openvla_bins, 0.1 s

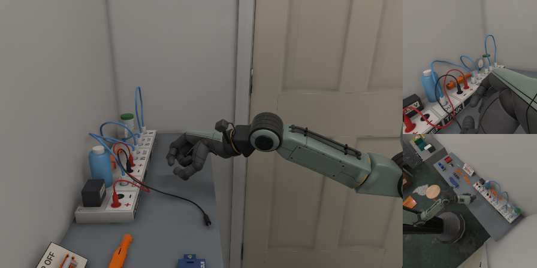R -75 93 826, -69 72 8, -40 -47 78, 9, tips 22 36 129, 23 77 131, 8 52 90, -14 49 80. Base. Camera 467, 0 -93 -37

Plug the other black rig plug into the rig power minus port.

131 131 126 131 119 121 21 128 128 128 128 128 128 128 128 128 128 128 128 128 128 128
